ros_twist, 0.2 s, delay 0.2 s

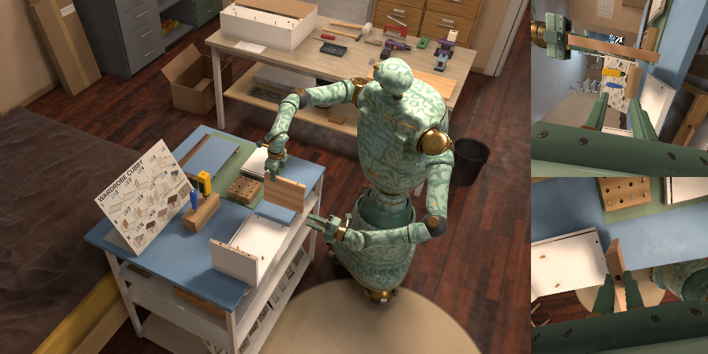R 612 -120 222, 2 -2 -100, -85 -52 -1, 15. L 571 85 124, 49 -87 3, 6 0 -100, 34. Base. Camera 1388 1056 1562, -38 -62 -69, -85 53 0

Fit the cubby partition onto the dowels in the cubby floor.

right_twist: {linear: {x: 0.005, y: 0.001, z: 0.001}, angular: {x: 0.00, y: 0.00, z: 0.00}}
right_gripper: {position: 0.000}
left_twist: {linear: {x: 0.000, y: 0.000, z: 0.000}, angular: {x: 0.00, y: 0.00, z: 0.00}}
left_gripper: {position: 0.034}
cmd_vel: {linear: {x: 0.107, y: 0.050}, angular: {z: 0.00}}
